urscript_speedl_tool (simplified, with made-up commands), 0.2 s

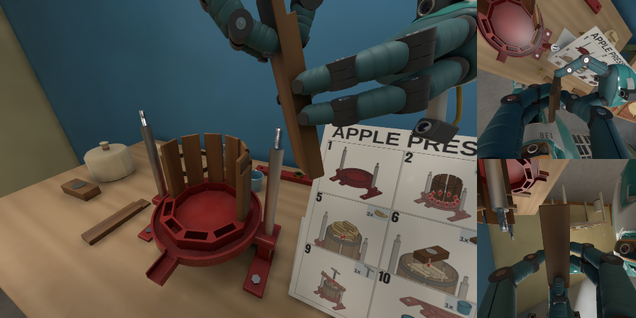R 55 21 154, -95 30 -10, 7 -11 -99, 31, tips 0 -23 144, 12 25 146, -12 25 146. L 31 -25 157, 30 95 -8, 95 -29 7, 7, tips 0 12 145, 12 -13 146, -12 -13 146. Base. Head 0 28. Camera 344, 0 47 88, 100 0 0

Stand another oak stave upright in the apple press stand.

right: speedl(in_tool([0.000, 0.000, 0.000, 0.00, 0.00, 0.00]), a=5)
right: rq_move(222)
right: set_thumb([0.000, 0.000, 0.000])
right: set_index([0.000, 0.000, 0.000])
right: set_middle([0.000, 0.000, 0.000])
left: speedl(in_tool([0.000, 0.000, 0.000, 0.00, 0.00, 0.00]), a=5)
left: rq_move(255)
left: set_thumb([0.000, 0.000, 0.000])
left: set_index([0.000, 0.000, 0.000])
left: set_middle([0.000, 0.000, 0.000])
set_base([0.008, 0.136, -0.23])
set_head([0.00, 0.00])
